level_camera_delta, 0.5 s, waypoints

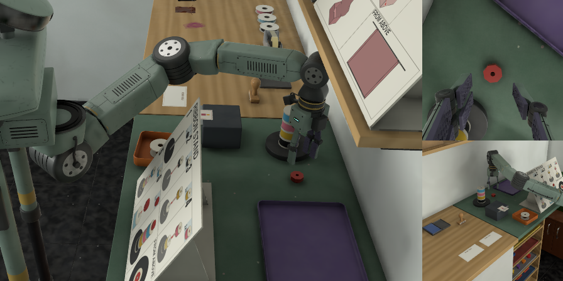R 276 820 1084, 0 100 1, -81 0 -58, 53. Base. Camera 910, 3 59 81, 100 -5 0

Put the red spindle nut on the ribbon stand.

R500559499499485500500 B500500500
